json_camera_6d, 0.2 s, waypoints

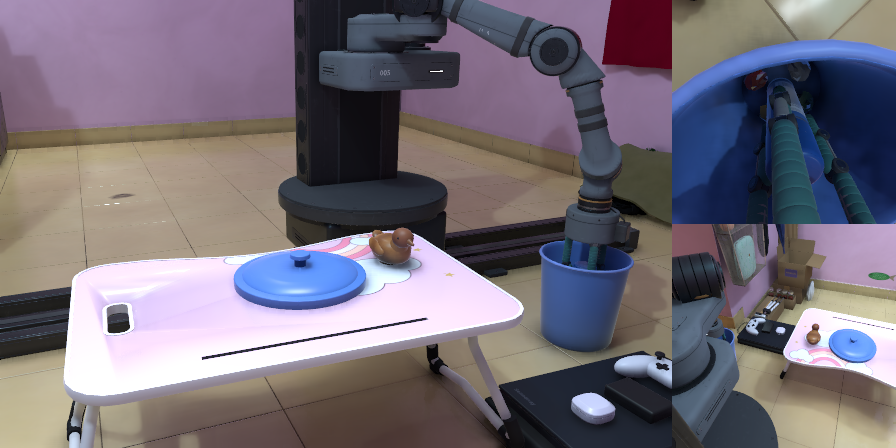R 523 158 1304, -1 95 31, -92 11 -37, 46. Camera 641, 0 -95 -31
{"arm": {"position": [0.523, 0.158, 1.304], "rotation": [0.383, 0.289, -0.878, -0.924, 0.112, -0.366], "gripper": 0.046}}

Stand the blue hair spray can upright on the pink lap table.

{"arm": {"position": [0.523, 0.144, 1.300], "rotation": [0.383, 0.289, -0.877, -0.924, 0.112, -0.366], "gripper": 0.037}}
